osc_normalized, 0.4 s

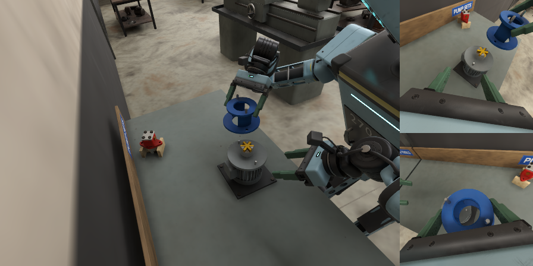R 466 -193 264, 55 46 -70, 65 -76 0, 103. L 421 43 230, 50 -58 -64, -76 -65 0, 70. Base. Camera 660 361 715, -5 -72 -69, -98 18 -11

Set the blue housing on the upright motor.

[0.032, 0.441, -0.002, 0.000, -0.004, 0.232, -0.69, 0.000, 0.000, 0.000, 0.000, 0.000, 0.000, -0.28, 0.000, 0.000, 0.000]
